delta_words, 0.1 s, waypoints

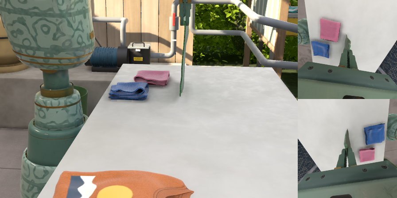R 119 193 1335, 1 100 0, -99 1 11, 7. L 145 193 1553, -1 100 0, 99 1 -12, 3. Base. Camera 1269, 0 33 94, 100 0 0

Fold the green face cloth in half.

R right 1 down 1 near 1 tipaway 0 open 1 L down 1 tipaway 0 close 3 B499417500
